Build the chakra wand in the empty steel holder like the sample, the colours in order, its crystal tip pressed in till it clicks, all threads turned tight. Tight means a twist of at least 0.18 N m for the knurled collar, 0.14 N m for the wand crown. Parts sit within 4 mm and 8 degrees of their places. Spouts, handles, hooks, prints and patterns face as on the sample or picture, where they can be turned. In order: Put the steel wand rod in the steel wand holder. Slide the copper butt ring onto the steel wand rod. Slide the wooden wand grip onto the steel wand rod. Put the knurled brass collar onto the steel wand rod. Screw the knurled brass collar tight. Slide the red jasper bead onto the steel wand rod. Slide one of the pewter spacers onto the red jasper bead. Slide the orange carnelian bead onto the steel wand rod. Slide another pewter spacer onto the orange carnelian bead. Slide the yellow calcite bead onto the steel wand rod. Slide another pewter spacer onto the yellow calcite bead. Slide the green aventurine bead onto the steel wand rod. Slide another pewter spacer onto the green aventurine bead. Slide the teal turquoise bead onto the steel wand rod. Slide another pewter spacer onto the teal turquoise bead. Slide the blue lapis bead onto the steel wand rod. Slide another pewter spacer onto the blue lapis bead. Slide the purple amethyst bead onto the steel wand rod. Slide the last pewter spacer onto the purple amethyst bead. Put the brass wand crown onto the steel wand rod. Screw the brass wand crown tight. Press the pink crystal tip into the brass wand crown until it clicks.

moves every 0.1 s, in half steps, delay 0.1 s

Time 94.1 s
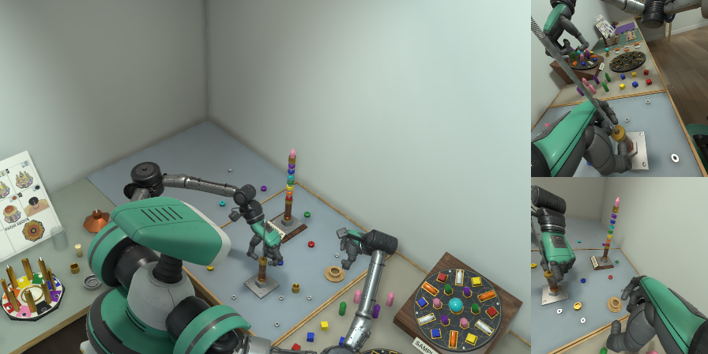C540 R566825543469595502504499600024t517520606i517574608m506544574r490540566l479540559e554822451 L509850559489595472406499534020t516478606i517429607m507457573r490461563l478459556e414813611

L497502500499406501500
L497502500500404500500r500500502
L500500500501400501500t500499500i500501500m500500501r500499501l501502502e541486497
L500500500501400501500t501495500i501505500r500499501
L503502500501402501500l501501501
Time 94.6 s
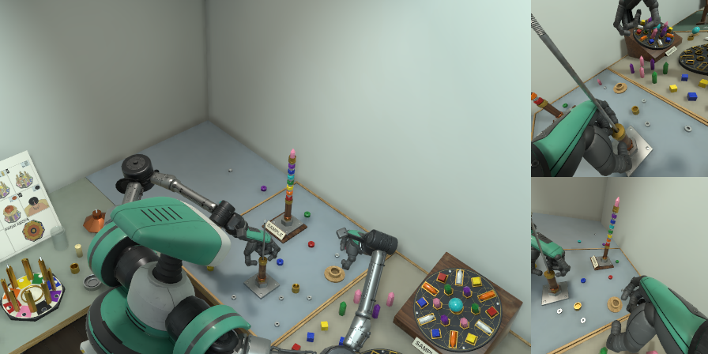C540 R566825543469595502504499600024t517520606i517574608m506544574r490540566l479540559e554822451 L509850559518595474418499443020t516477606i517429607m507457574r490460566l478460559e415806610

L501506501501420501500i501505500
L500506500501442501500t500498500i500505500
L500506500501466501500t500503500i500505500
Li500505500
L500504500t500499499i500501499
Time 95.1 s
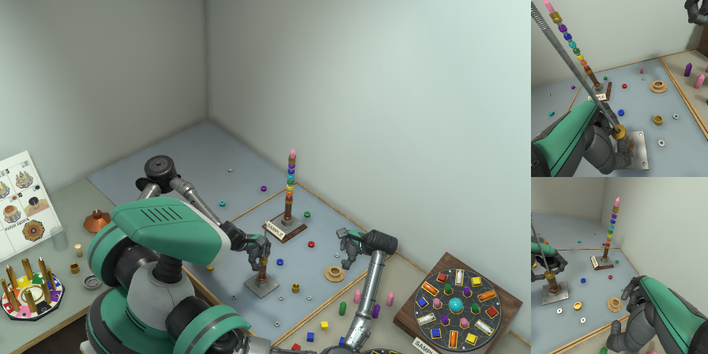C540 R566825543469595502504499600024t517520606i517574608m506544574r490540566l479540559e554822451 L510850560530595487459500409013t517475607i518437608m507457574r490460566l479461559e429805606

Lt500494499i500502499m500500498r500500498l500500498
Lt501491498i501503498m500500497r500500497
L500500500500510500500i501504498l501500497e490498502
L500500500500526500500t500493498i501506498m500500497r500500497e469498509
L500500500499552501500t500496499i501505499m500500497r500500497l501499498
